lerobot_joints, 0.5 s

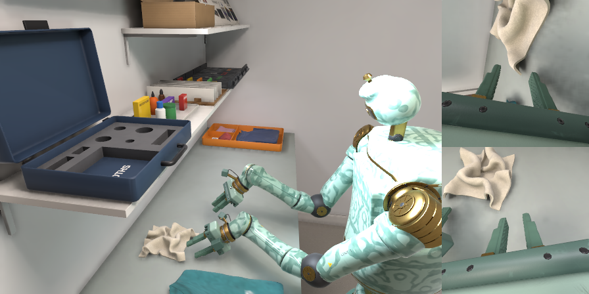R joints 33 -8 -5 96 26 -90 8, 632 -137 905, 70 16 -70, 35 -93 14, 25. L joints 42 -6 -41 63 -17 -73 -2, 667 59 847, 85 24 -47, -45 -12 -88, 48. Torso joints 316. Base. Camera 386 900 1606, 20 -90 -38, -98 -21 0
{"right_j1.pos": 32.7, "right_j2.pos": -8.2, "right_j3.pos": -4.9, "right_j4.pos": 95.6, "right_j5.pos": 26.2, "right_j6.pos": -89.8, "right_j7.pos": 8.5, "right_grip.pos": 23, "left_j1.pos": 42.3, "left_j2.pos": -6.4, "left_j3.pos": -41.3, "left_j4.pos": 63.4, "left_j5.pos": -17.5, "left_j6.pos": -72.8, "left_j7.pos": -1.9, "left_grip.pos": 44, "t1.pos": 315.9, "forward.pos": 0.0, "left.pos": 0.0, "turn_left.pos": 0.0}

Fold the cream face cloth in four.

{"right_j1.pos": 34.1, "right_j2.pos": -10.0, "right_j3.pos": -3.1, "right_j4.pos": 92.5, "right_j5.pos": 24.1, "right_j6.pos": -88.2, "right_j7.pos": 12.8, "right_grip.pos": 23, "left_j1.pos": 45.6, "left_j2.pos": -9.4, "left_j3.pos": -41.7, "left_j4.pos": 53.9, "left_j5.pos": -21.9, "left_j6.pos": -70.8, "left_j7.pos": 4.2, "left_grip.pos": 46, "t1.pos": 315.9, "forward.pos": 0.0, "left.pos": 0.0, "turn_left.pos": 0.0}
